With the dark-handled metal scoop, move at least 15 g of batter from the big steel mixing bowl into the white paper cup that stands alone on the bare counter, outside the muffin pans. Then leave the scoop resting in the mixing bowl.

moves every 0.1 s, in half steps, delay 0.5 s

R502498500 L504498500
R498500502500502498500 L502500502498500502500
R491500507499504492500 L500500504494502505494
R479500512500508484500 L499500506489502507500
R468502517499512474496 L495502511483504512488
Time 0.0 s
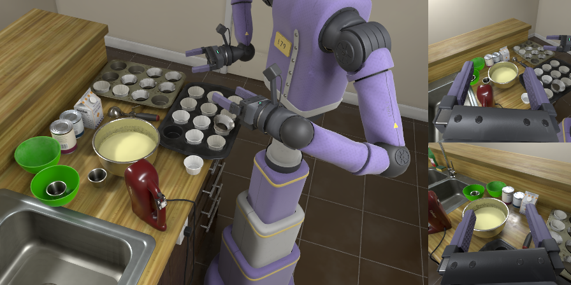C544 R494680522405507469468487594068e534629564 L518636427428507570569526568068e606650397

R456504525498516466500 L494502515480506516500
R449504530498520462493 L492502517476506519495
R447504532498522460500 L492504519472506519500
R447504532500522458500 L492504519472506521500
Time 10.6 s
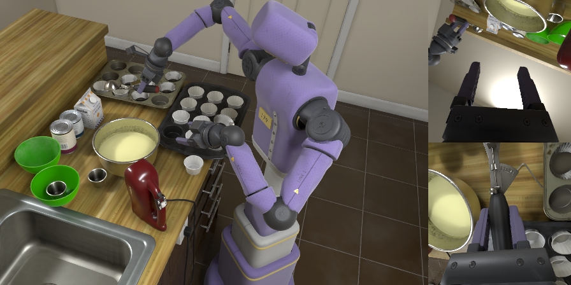C544 R453717534458590490526522594025e521652558 L494700463432548555447520418051e557703397

R521490429465508492500 L494496515470510523500
R521490429465508492500 L494494515470510521500
R521490429465508492500 L495494515468510519500
R519490430465508492500 L494494515468510519500
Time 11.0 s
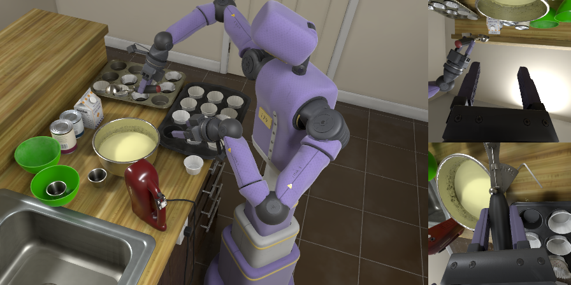C544 R456713522462589474533539586025e522653559 L491700466429549551439494421051e553701398

R519490430465508492500 L494492515468508519500
R519490430465508492500 L495490515466506520500
R519490430467508493500 L495490515468506519500
R519490434467508493500 L495492515472506517500
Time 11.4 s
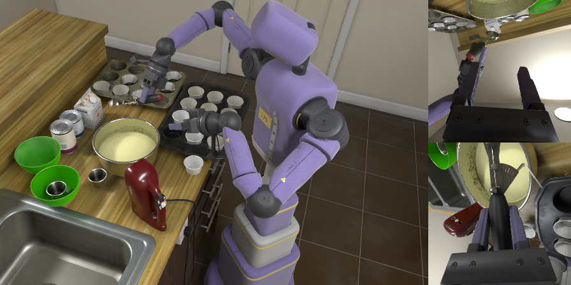C544 R460712504466581452542559569025e520658560 L489699470424549544437462432051e547696401

R518490438469508493500 L497494512475506515500
R515490452477506494500 L501494508481504510500
R511492469484504498500 L502496504489502507500
R506494485 L502498502
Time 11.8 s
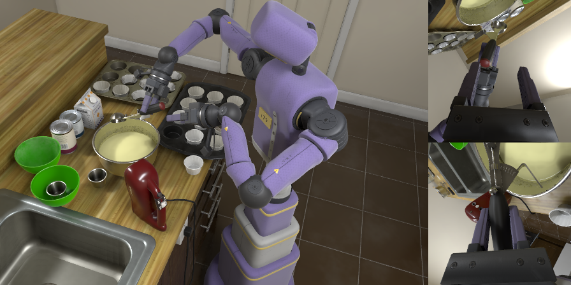C544 R464710489468569435550571550025e518666560 L486697473420547536441438449051e541692405

R506496495
L504498500500500500500
R504498500500500500500
hold
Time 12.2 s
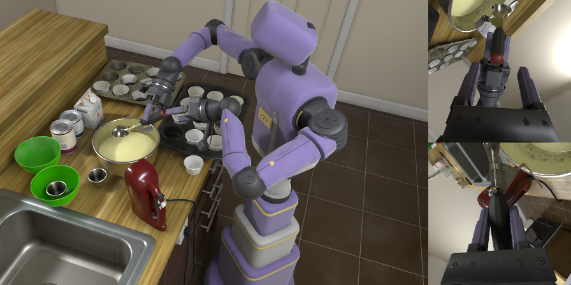C544 R466709479468558425556576534025e516674558 L485696475417546532445426461051e538689408

L500500500
L486508503
L473518509500500500497
L457526517
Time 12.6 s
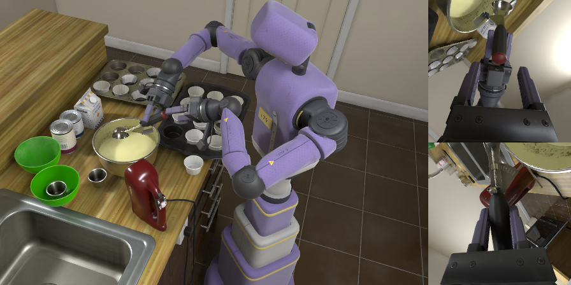C544 R466709478468557425556576534025e516675558 L485696475417545531445426461051e538689408

L448530520
L457524515
L477514508502500502460
L492504503502500502460
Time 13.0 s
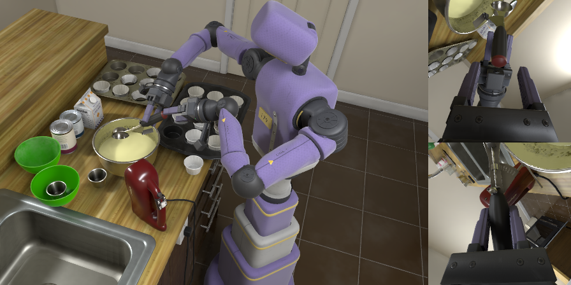C544 R466709478468557425556576534025e516675558 L481699477417546531445426461051e538689410

L500500500500500500466
hold
hold
hold
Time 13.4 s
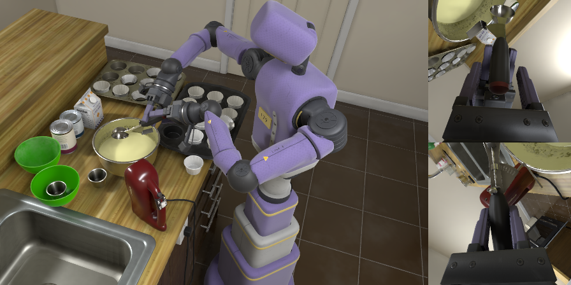C544 R466709478468557425556576534025e516675558 L471704480417545531445426461034e536691415

hold
L504498500
hold
hold
R506498499500500500524
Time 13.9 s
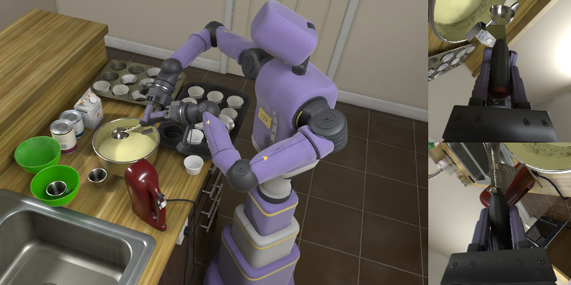C544 R466709478468557425556576534025e516675558 L471704480417545531445426461025e536691415

hold
hold
hold
hold
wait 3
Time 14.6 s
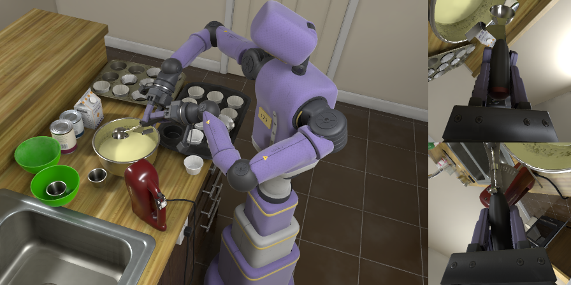C544 R466709478468557424556576534041e516675558 L471704480417546531445426461025e535691416

R504498502
R509492511
R516482520 L504498500498500502500
R522470538502498502500 L504500500492506503500
R524462560503496506500 L506504499486512503500
R518466573505492514500 L508510501475520507500
R512476577508486521500 L508514503465530510500
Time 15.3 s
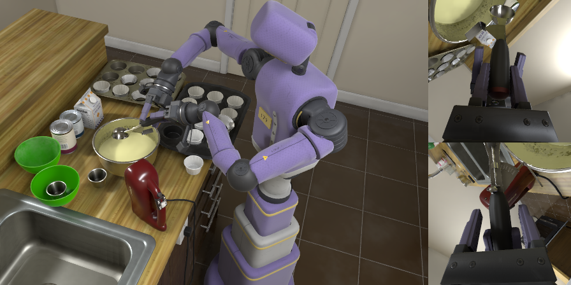C544 R466709479468557424556576534049e516672559 L471704480417546531445426461025e535691416

R505488582513480531500 L506516501459534510500
R499498585518476536500e542530520 L506516499455534513500e489456495
R495504583518474538500e536544518 L506516497455536513500
R494504579518476538500e528546513 L506516497457534511500
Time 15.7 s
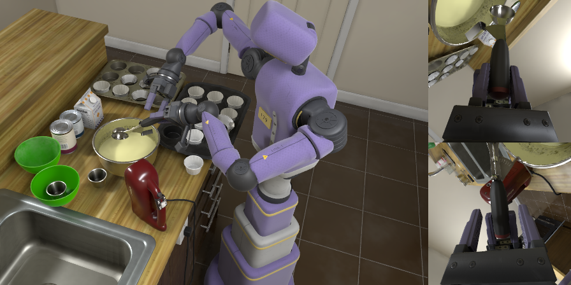C544 R470702489467558425553577536049e526656562 L471706480418547533444422471025e535689414

R497504567515480533500e519536508 L506512497463528510500
R499502552513484525500e511536505 L506508497469524507500
R499500544512486521500e506554503 L506506497473522507500e495482509
R500500538510488519500e502572500 L504508496469526507500e494472515
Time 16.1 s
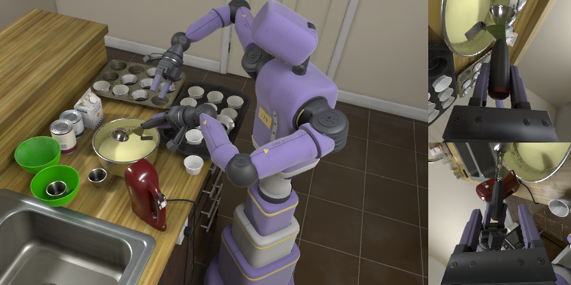C544 R470700508464557426527582550049e538661567 L472710481423552538449415513025e533680413

R499500532508490517500e495576492 L502512496461530510500e490454519
R500500520507492511500e489556491 L502512496457534513500
L502510496455536511500
L502508496455536511500
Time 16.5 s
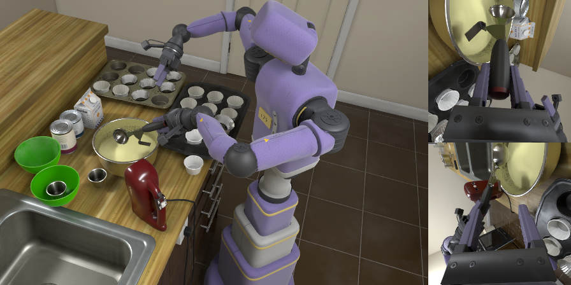C544 R468701522462556426501580560049e542670569 L472713481428558539460421546025e532674413

R504498498 L502508496455536513500
L500506496455534513500
L500506496455534511500e495486533
L498506498457534511500e496502521
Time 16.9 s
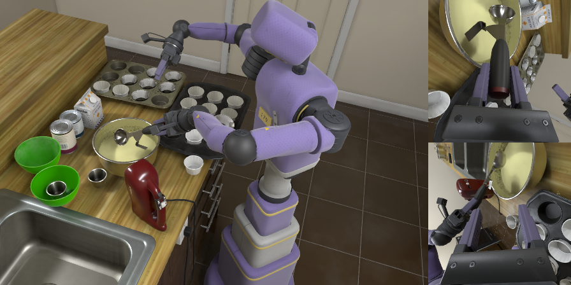C544 R467701529461556427488576564049e542682567 L472716480433565537481437575025e531664418

L498504498459534512500e494514517
L500502498465528510500e495514513
L502502498477520506500e497514506
L504500500488510503500
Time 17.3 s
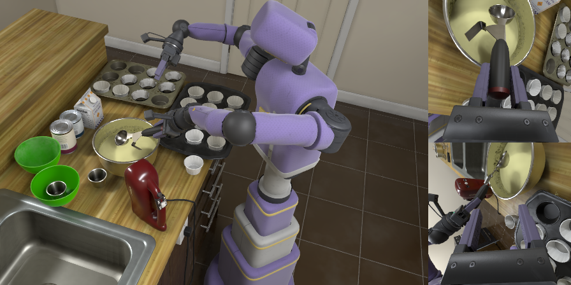C544 R467702529461556427488576564049e542682567 L471718480437572531509468594025e530657425

L504498500496504502500
hold
hold
hold
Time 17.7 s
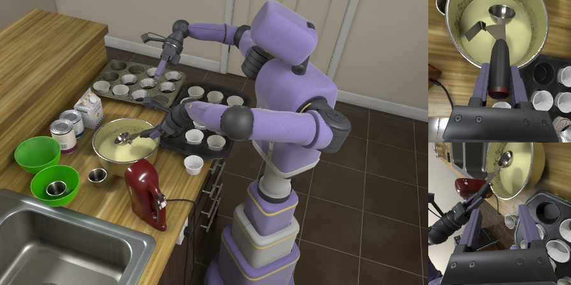C544 R467701529461556427488576564049e542682567 L470719480439575524532496595025e529659427

hold
R506496497
R508496497 L506496499
hold
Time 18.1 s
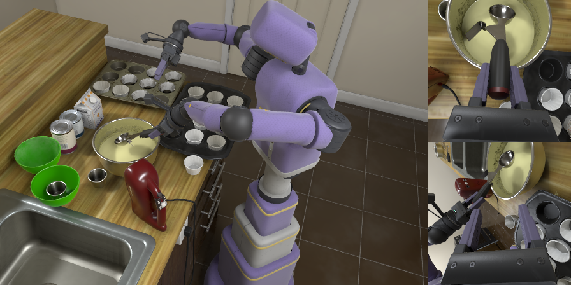C544 R467702529461556427488576564049e542682567 L470720480439576523535500594025e529659427

L506498497
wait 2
L502506500
L500516500
L496528502500500502500e494542503
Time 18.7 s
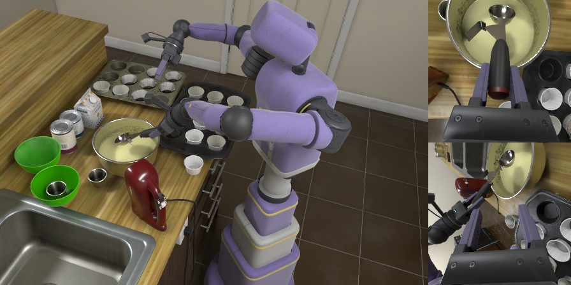C544 R468701528461556427488576564049e543682567 L470719480439575523535500594025e529659427

Re494496501 L492538503500500504500e494556505
L490542501e495552513
L490542501e498548516
L492534503e500542516
L496522502e499534514
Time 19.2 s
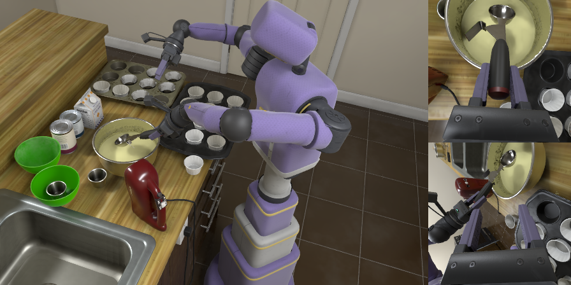C544 R468701528461556427488576564049e543682567 L469722480439576523535500594025e529661428

L498510500e499524512
L500504500502500504500e501518506
L502502500503500506500e502516502
L504498498503500508500e503518494
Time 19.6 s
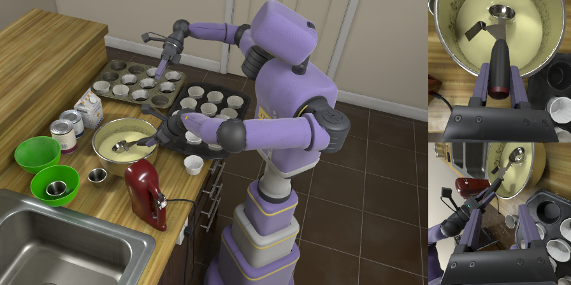C544 R468701528461556427488576564049e543681568 L466732481438575523535500594026e528674430

L506496497503500510500
L508494497503500510500
L508494497505500510500
L508492499505500510500
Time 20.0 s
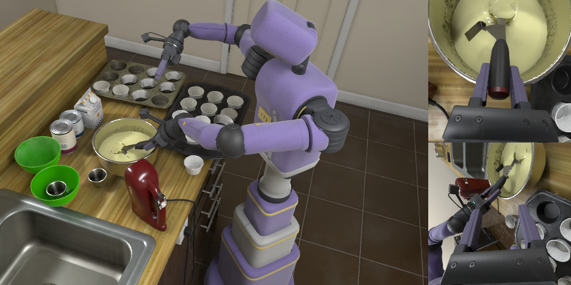C544 R468701528461556427488576564049e543681568 L465735481437574524535500594026e528678430

L510490497503500512500
L512490497503500512500
L514488495505500512500
L515482494505500512500
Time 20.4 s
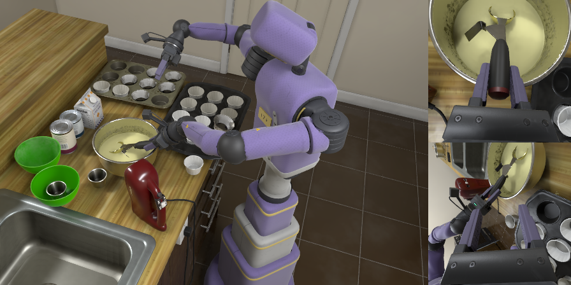C544 R468701528461556427488576564049e543681568 L465734481432569525535500594026e529680427

L519478492506500515500
L525478491508500517500
L527480491508500517500
L527482489508500519500
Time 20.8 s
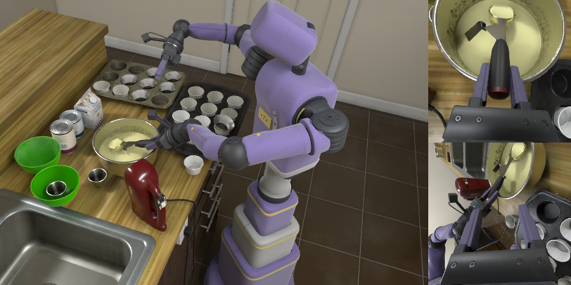C544 R468701528461556427488576564049e543681568 L466733481427562527535501594026e530683423

L527484489508500519500
L525488491506500517500
L517494494505500514500
L512496497503500510500
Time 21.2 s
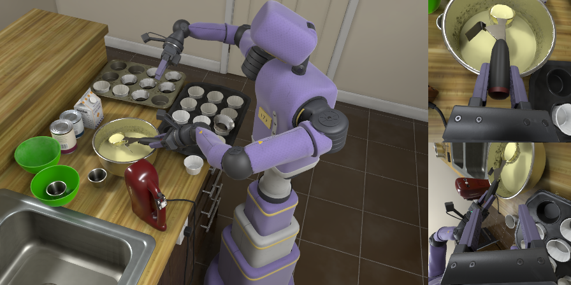C544 R468701528461556427488576564049e543681568 L471728479420552530535500594026e533686416

hold
hold
hold
hold
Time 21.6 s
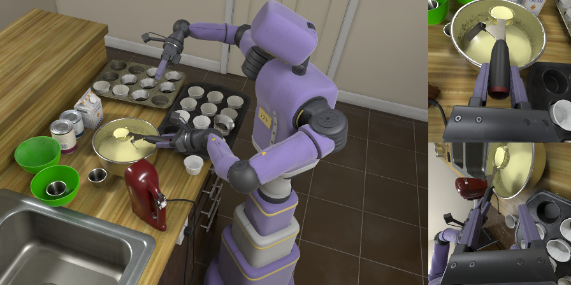C544 R468701528461556427488576564049e543681568 L476725477414539532535500594026e537691412

hold
hold
hold
hold
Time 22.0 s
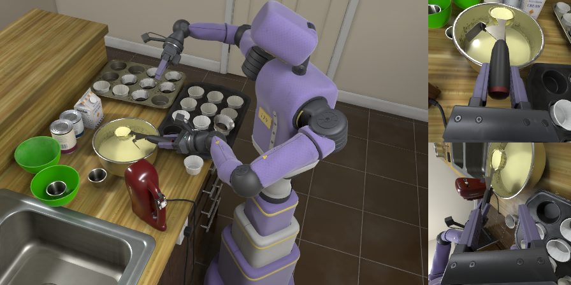C544 R468701528461556427488576564049e543681568 L476725477413536532535500594025e538692411

hold
hold
hold
hold
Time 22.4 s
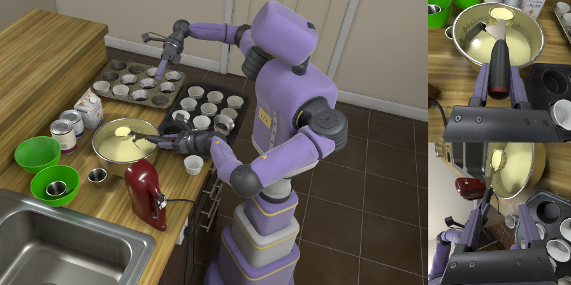C544 R468701528461556427488576564049e543681568 L476725477413536532535500594025e538692411

hold
hold
hold
hold
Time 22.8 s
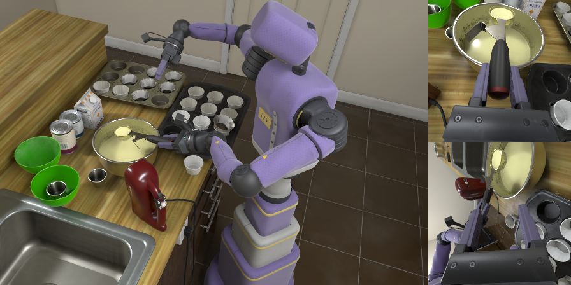C544 R468701528461556427488576564049e543681568 L476725477413536532535500594025e537692411

hold
hold
hold
hold
